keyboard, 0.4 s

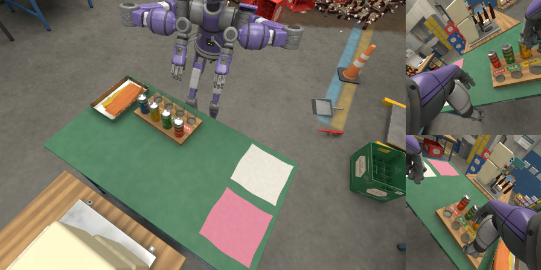R -61 793 874, 0 100 0, -23 -1 -97, 64, tips 15 7 125, 21 86 126, 4 86 126, -12 86 121. L 129 793 830, 0 100 -1, 23 1 97, 63, tips 15 -8 125, 21 -85 126, 4 -86 125, -13 -87 121. Base. Camera 1035, 5 85 53, 100 -6 0

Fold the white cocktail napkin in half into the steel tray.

L> x1 B 22 70 -2.1
